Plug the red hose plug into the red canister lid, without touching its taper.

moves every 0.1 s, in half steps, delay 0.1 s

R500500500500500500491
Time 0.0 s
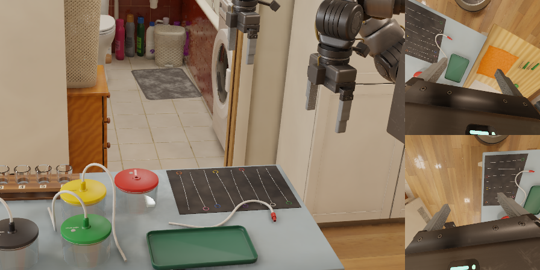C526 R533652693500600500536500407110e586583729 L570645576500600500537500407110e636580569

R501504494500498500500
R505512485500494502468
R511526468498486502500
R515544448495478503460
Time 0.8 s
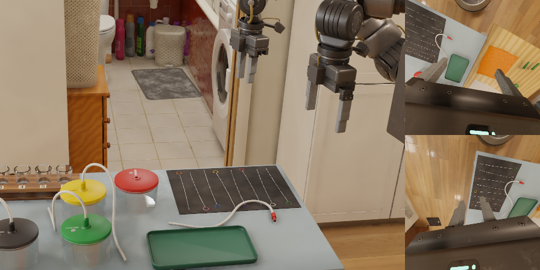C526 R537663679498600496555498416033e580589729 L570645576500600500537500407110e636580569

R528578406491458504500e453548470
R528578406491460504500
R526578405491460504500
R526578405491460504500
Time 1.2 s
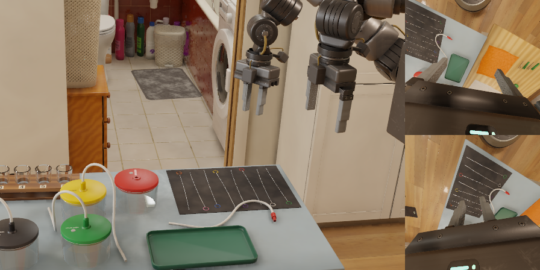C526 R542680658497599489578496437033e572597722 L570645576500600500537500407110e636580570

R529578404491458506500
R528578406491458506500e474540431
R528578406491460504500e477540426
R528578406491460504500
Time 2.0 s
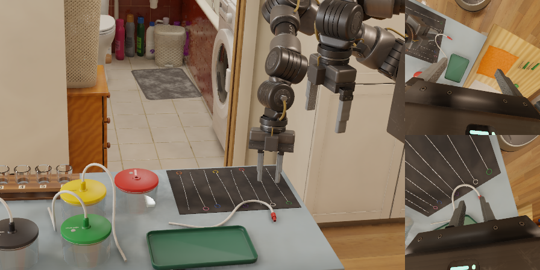C526 R552709623499598478599497484033e561615695 L570645575500600500537500407110e636580569

R519550439495472505500
R513534458495482503500
R507518479498490502500
R502508492
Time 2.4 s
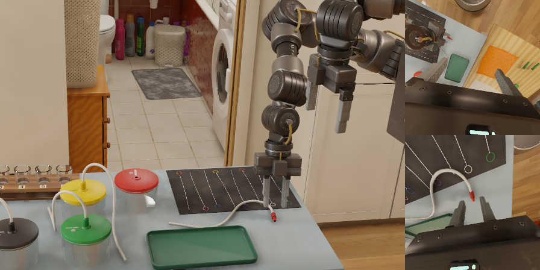C526 R556720609501597475600500504033e561623683 L570645575500600500537500407110e636580570

hold
hold
R500498500498500502497
R500502502
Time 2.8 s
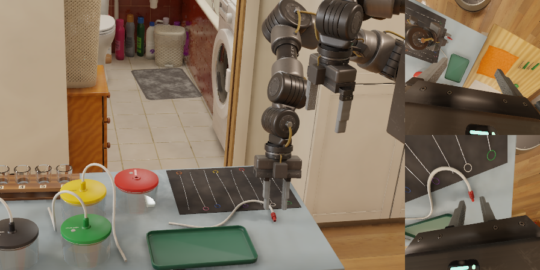C526 R556721609501597474600500505033e561624682 L570645576500600500537500407110e636580570

R499506506500500500500
R500510508
R500510508500500500497
R500510508
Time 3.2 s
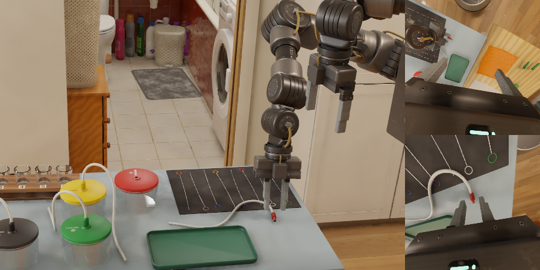C526 R555722610501597474600500505030e560624682 L570645576500600500537500407110e636580570

R500510508
R501510506
R501510506500500500497
R499508506
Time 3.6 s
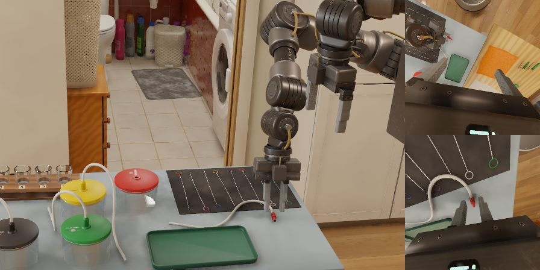C526 R556724611501597474600500505027e559625684 L570645576500600500537500407110e636580570

R499508506
R500508502
R500508498
R499508494
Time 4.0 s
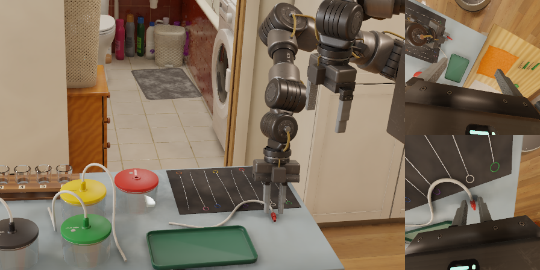C526 R555726612501597474600500505024e559627684 L570645576500600500537500407110e636580570

R500508492
R500508492
R499508494
R501508494
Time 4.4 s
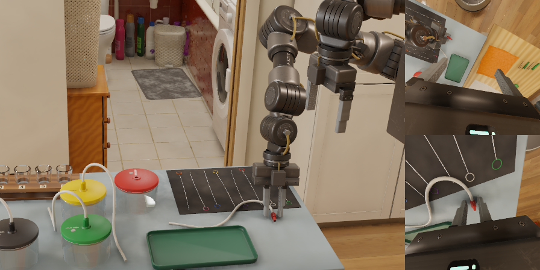C526 R555727611501597474600500505024e559628683 L570645575500600500537500407110e636580570

R500500500
hold
hold
hold
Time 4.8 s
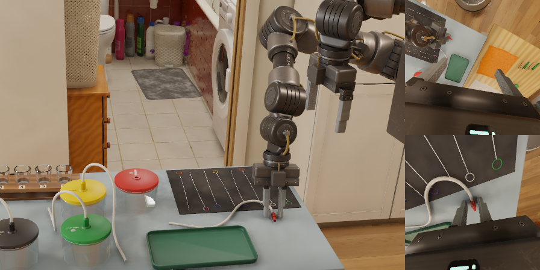C526 R555728611501597474600500505024e559628683 L570645576500600500537500407110e636580570

hold
hold
R500500500500500500476
hold
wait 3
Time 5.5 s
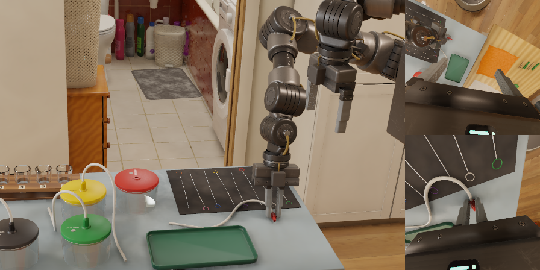C526 R555728611501597474600500505011e559628683 L570645576500600500537500407110e636580570

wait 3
R502488500
R502472500
R500446500
R500428500502498502500
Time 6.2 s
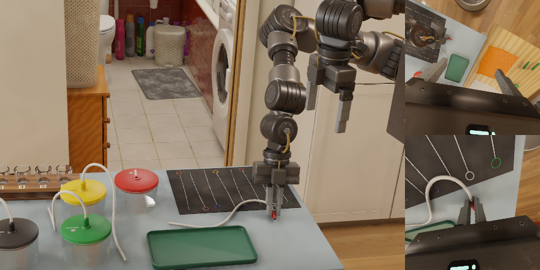C526 R555726611501597474600500505010e559627683 L570645576500600500537500407110e636580570

R500414502503494507500
R498410502506490511500e531426498
R495418503509484516500e539424488
R493428503511478523500
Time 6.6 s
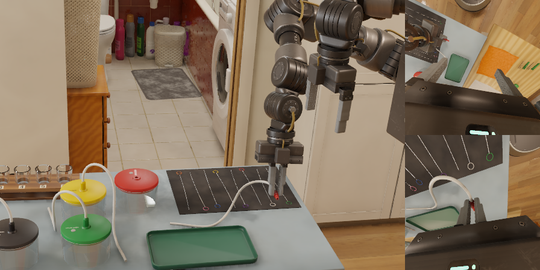C526 R555710611498597475600504509010e563616685 L570645576500600500537500407110e636580570

R485442503515476526500
R472450504515474528500
R459460508515474528500
R449466510514472530500
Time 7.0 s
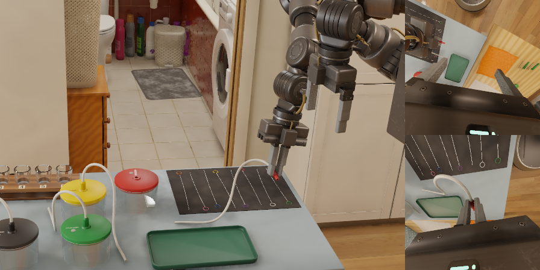C526 R552697612486598483595518526010e571604680 L571645575500600500537500407110e636580570

R441470510514474530500
R439474509514474530500
R437474509514474530500e508496491
R437474509514472530500e496504499
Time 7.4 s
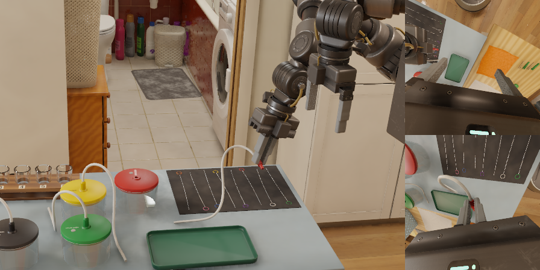C526 R541691614470595489583532545010e576598677 L570645576500600500537500407110e636580570

R437474509515472528500e491508502
R437472509515474528500
R437472507514474530500
R439470507512474529500e494502509
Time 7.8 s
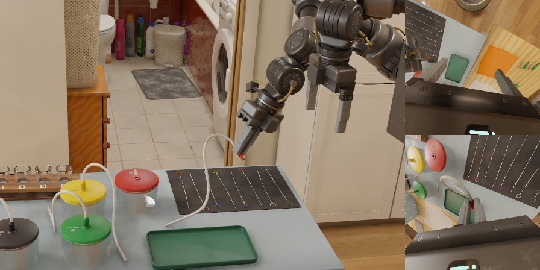C526 R530687616456589491568540561010e575599677 L570645576500600500537500407110e636580569

R439470507512472529500e486510516
R439472507512472529500e479518522
R437472509514474530500e477522524
R439472507514474530500e476520526
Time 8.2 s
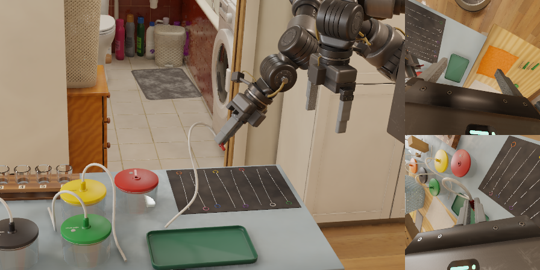C526 R516680617440579489544545578010e573600679 L571645575500600500537500407110e636580570

R440470505514474530500e476520528
R440470504514472530500e480514528
R440472505513474527500e484510529
R439470507513474527500e483512533
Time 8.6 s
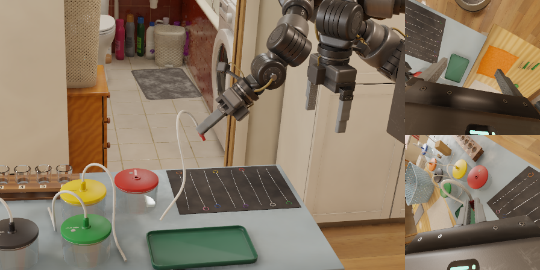C526 R504674619428568484521542588010e569604684 L570645575500600500537500407110e636580570

R441470506512474529500e479516539
R442470504514472530500e481516541
R442470504514472530500e478522544
R444470504513472527500e477524548
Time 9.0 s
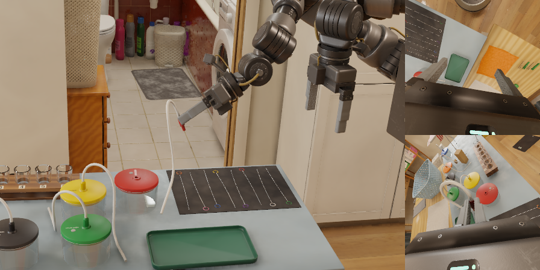C526 R492669620420555476496535594010e566607691 L570645576500600500537500407110e636580570

R442470504512472529500e475532552
R444472504512472529500e477532550
R448478505514472530500e477538550
R456486503514472530500e480536547
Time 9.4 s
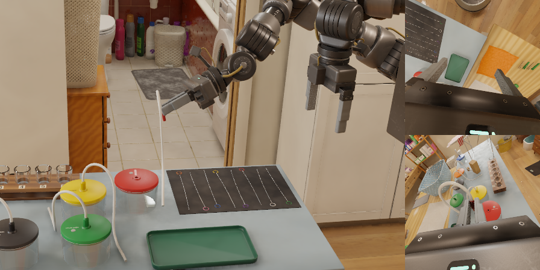C526 R481663621416542466474523594010e561612700 L570645576500600500537500407110e636580570

R471506502513472527500e480542545
R485528503511474525500e478552544
R501558504508480520500e476570546
R511580506507486516500e478572536
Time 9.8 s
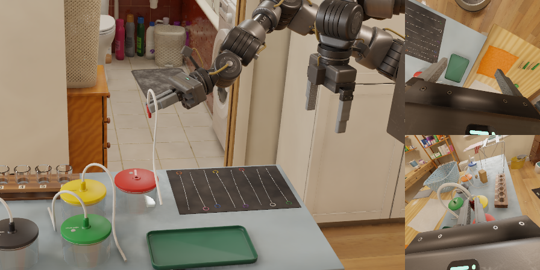C526 R474664622416531454454507589010e558621709 L570645575500600500537500407110e636580570

R515600507504490509500e481572522
R517610508e483582521
R516606510500498502500
R516592510
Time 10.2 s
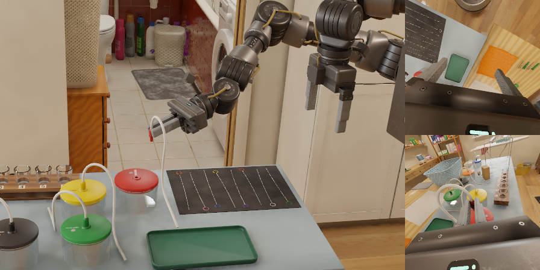C526 R477682624418527450448500585010e554635715 L570645576500600500537500407110e636580570

R511568506
R507542504e497534503
R504520501e499522506
hold
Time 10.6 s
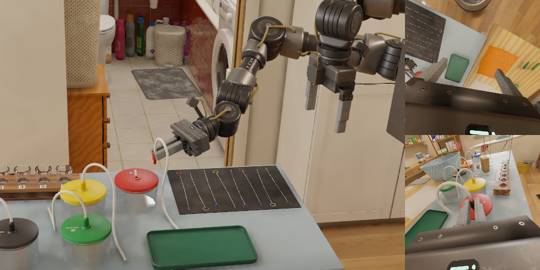C526 R479696625418526449448500585010e552646715 L570645576500600500537500407110e636580570

hold
hold
hold
R495502495
R488504491
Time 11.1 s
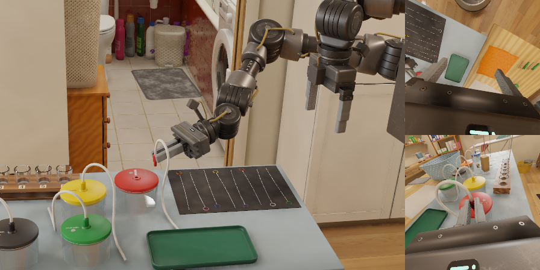C526 R479697625418526449448500585010e552647716 L570645576500600500537500407110e636580569

R477508483
R466510478
R461512473
R460512475
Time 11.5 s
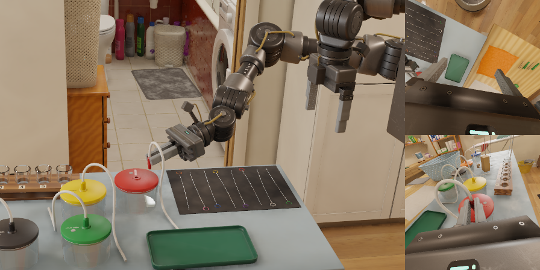C526 R476698623418526449448500585010e552649712 L570645576500600500537500407110e636580569

R470508479
R480506488
R491502494
hold
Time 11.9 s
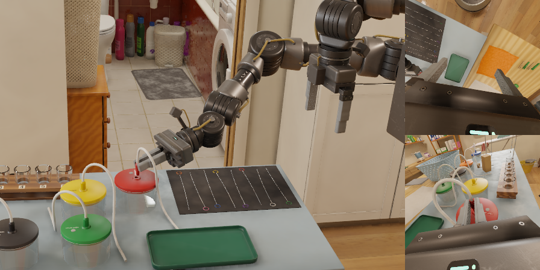C526 R468701618418526449448500585010e552653705 L570645575500600500537500407110e636580569

hold
hold
R500502500
R502506500
R502510500
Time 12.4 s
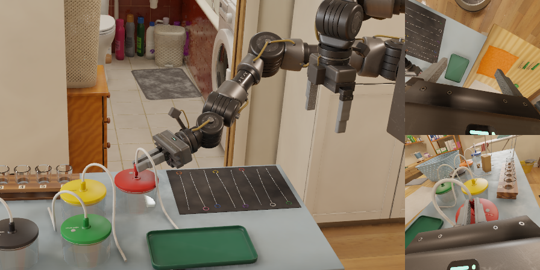C526 R468701618418526449448500585010e552653705 L570645576500600500537500407110e636580569

R502512500
R500512500
R500512500
R500514500
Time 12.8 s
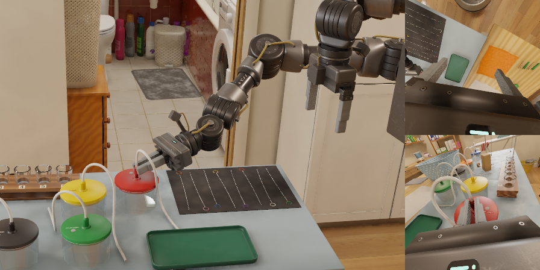C526 R468703618418526449448500585010e552654704 L570645576500600500537500407110e636580569

R500518500
R500520500
R500522500
R500524500
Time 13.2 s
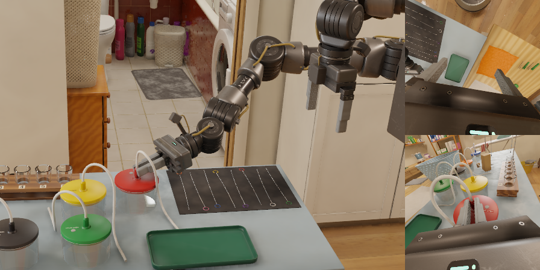C526 R468704618417525449448500585010e552656704 L571644576500600500537500407110e636580569

R500528500
R500532500
R500536500
R498540500
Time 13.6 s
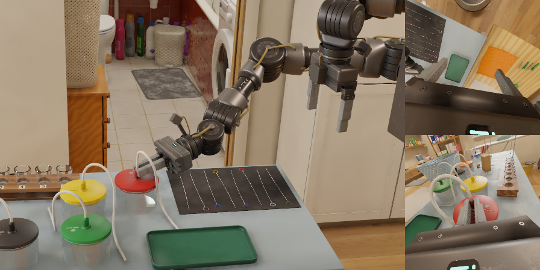C526 R468704618417523449448500585010e552657704 L571644576500600500537500407110e636580569

R498544498
R500542500
R500546500
R500550500
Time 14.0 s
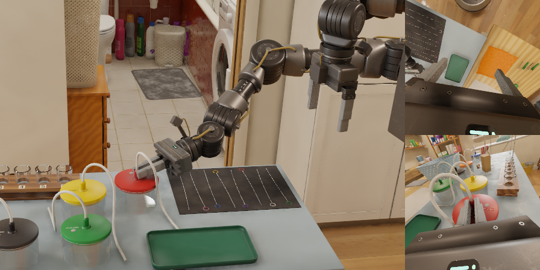C526 R468705618417522449448501586010e552659703 L572644576499600500537500407110e636580569

R494508499500500498500
hold
hold
R496506499
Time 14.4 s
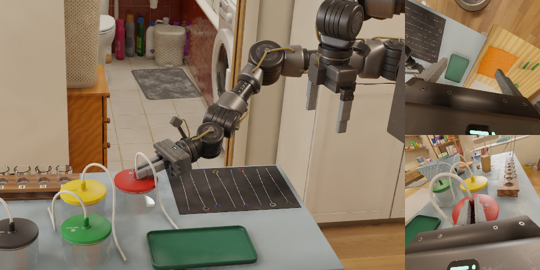C526 R468705618416521449448501586010e552659703 L570645576500600500537500407110e636580569

hold
hold
R500502500
R500498500
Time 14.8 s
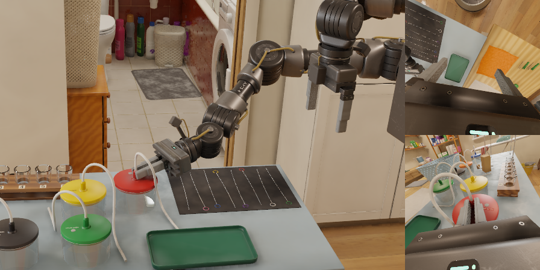C526 R467705618417522449448501586010e552659703 L571644576500600500537500407110e636580569

hold
hold
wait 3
R500496502
hold
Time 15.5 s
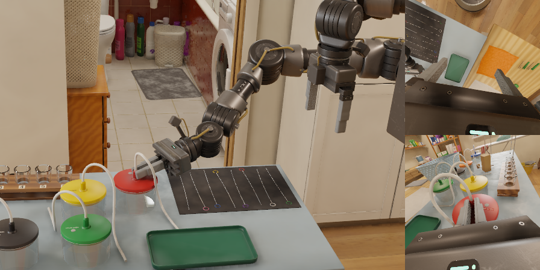C526 R467705618417522449448501586010e552658703 L570645576500600500537500407110e636580569

hold
hold
R500502500
R500506500500500500514
hold
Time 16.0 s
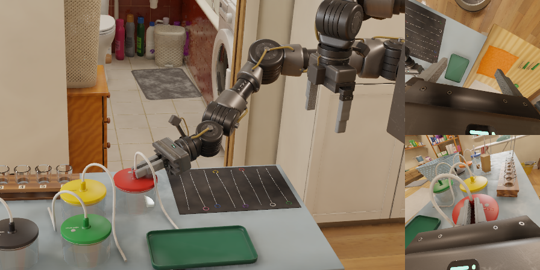C526 R467705618417522449448501586010e552658704 L570645576500600500537500407110e636580569

hold
hold
R502500500500500500503
R509496504
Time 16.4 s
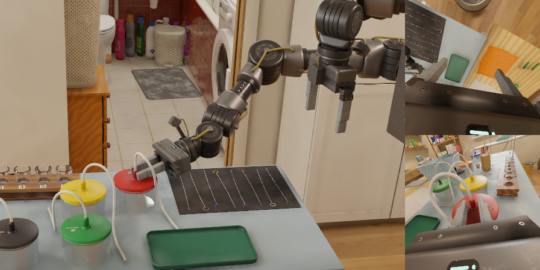C526 R467706618417522449448501586024e552659704 L570645576500600500537500407110e636580569

R520490512500500500508
R539476527
R559464539500500500507
R573454548e502446576
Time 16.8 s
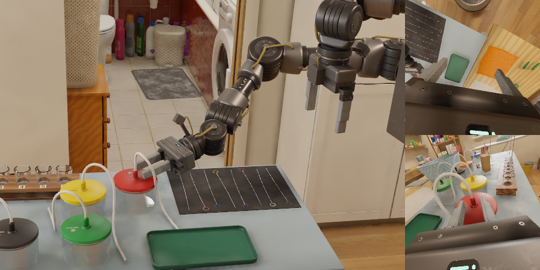C526 R471704620417522449448501586035e552656708 L570645575500600500537500407110e636580569

R577448549500500500503
R563454540
R544470526
R522486513
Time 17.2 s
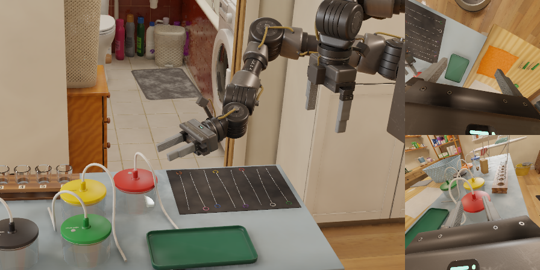C526 R484695629417522450448501586045e553647722 L570645576500600500537500407110e636580569

hold
R500498500
hold
hold
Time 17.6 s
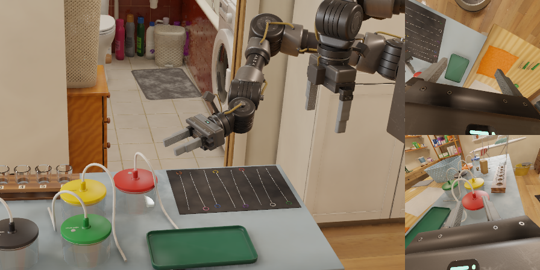C526 R488693631417522450448501586045e554645725 L570645576500600500537500407110e636580569

hold
hold
hold
hold
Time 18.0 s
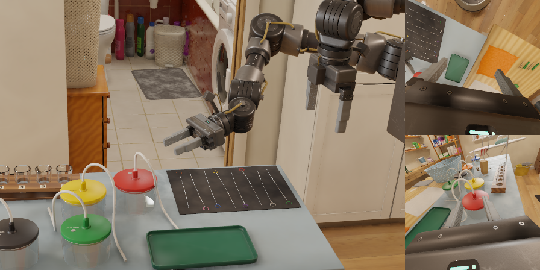C526 R488693631417522449448501586045e554645725 L570645576500600500537500407110e636580569

hold
hold
hold
hold
